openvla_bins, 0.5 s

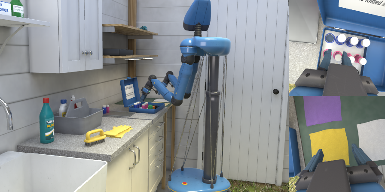R 169 -31 3328, -43 87 23, 26 -13 96, 94. L -22 39 2855, -43 87 26, 32 -13 94, 36. Base. Camera 538, 1 -99 -14

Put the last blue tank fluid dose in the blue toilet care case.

128 128 128 128 128 128 255 88 131 84 128 123 129 118 128 128 128
